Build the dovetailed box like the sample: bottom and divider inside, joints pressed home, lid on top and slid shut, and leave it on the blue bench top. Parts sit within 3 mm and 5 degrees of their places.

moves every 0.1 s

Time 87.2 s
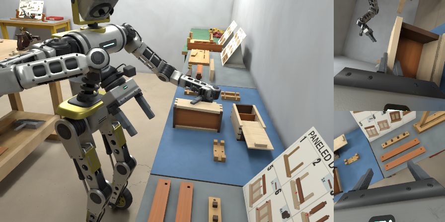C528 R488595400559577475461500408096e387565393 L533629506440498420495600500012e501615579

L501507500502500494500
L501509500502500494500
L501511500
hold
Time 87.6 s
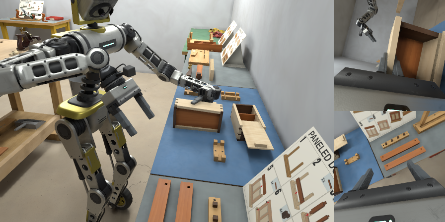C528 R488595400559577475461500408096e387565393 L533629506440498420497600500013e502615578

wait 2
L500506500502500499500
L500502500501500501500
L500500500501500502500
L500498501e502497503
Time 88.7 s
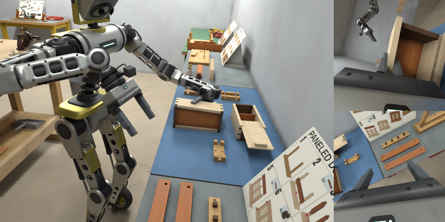C528 R488595400559577475461500408096e387565393 L533628506440498420495600501012e502614579

L499501501
L500502500500500498500
L500503500500500497500
L500504500500500497500
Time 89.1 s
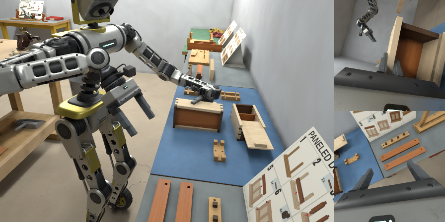C528 R488595400559577475461500408096e387565393 L533628506440498420496600500012e502614579

L499507500501501496500
L499509501
L499510501502500496500
hold
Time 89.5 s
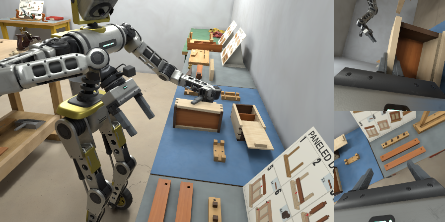C528 R488595400559577475461500408096e387565393 L533629506440498420497600500013e502614578

hold
L500504501502501499500
L500500501501501501500
L500497501
L499496501
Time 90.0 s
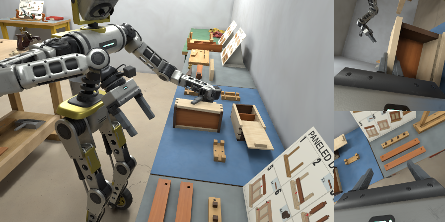C528 R488595400559577475461500408096e387565393 L533628506439498421496600501012e502614579

L499496501
L499497500499500499500
hold
hold
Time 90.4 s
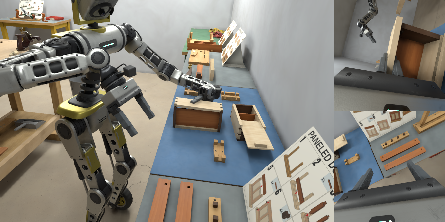C528 R488595400559577475461500408096e387565393 L533627507439498421497600500012e502614579

hold
L500500500499500498500
L500501500
L500502500499500498500
L500502500500501497500
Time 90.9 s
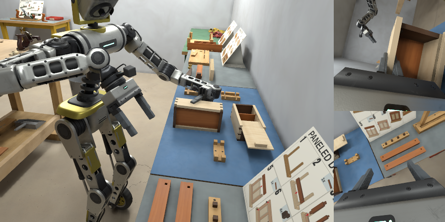C528 R488595400559577475461500408096e387565393 L533628507439499421498600500012e502614579

L499502500
L499503501500500498500
hold
L500501501500500499500
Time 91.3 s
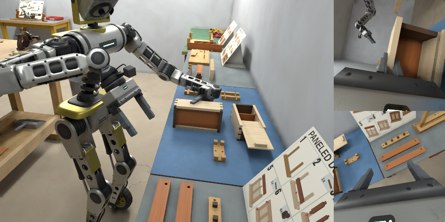C528 R488595400559577475461500408096e387565393 L533629507439500421501600499012e502614579

hold
hold
hold
L500502500
L501504501
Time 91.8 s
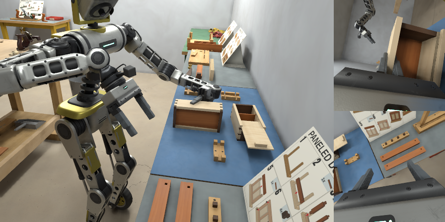C528 R488595400559577475461500408096e387565393 L533629507439501421502600500012e502614579

L501505501
L500506500501500500500
L500508500
L500511500502500499500
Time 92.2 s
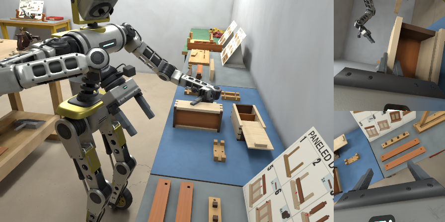C528 R488595400559577475461500408096e387565393 L533630507439500421501600500012e502614578

L500515500503500499500
L500517500504500499500
L500520500
L500523500505500499500
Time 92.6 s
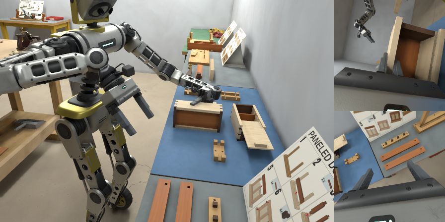C528 R487595400560576475461500408096e387564393 L533630507439500421501600500012e503613577

hold
L500522500
L500517500504500499500
L500512500503500499500
